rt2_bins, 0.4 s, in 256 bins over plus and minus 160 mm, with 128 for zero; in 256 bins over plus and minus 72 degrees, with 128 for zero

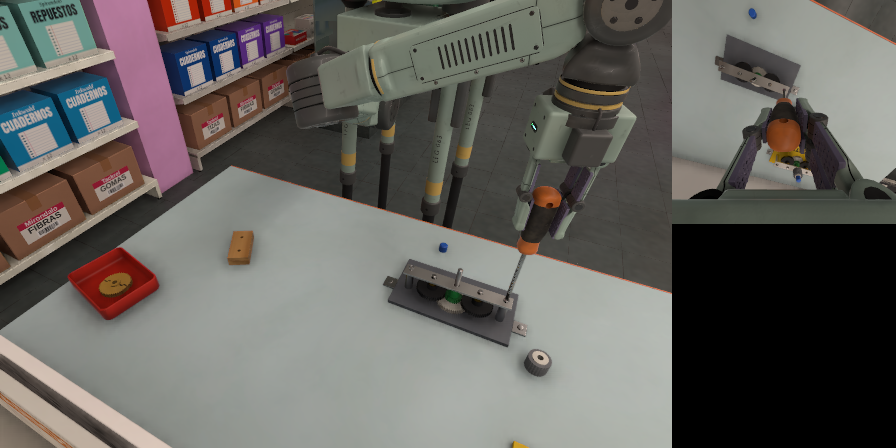R 529 425 212, 0 0 -100, -47 88 0, 29. Base. Camera 1002 440 520, -64 -45 -63, -57 82 0

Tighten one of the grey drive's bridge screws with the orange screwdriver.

0 128 129 126 128 128 54 255 128 128 128
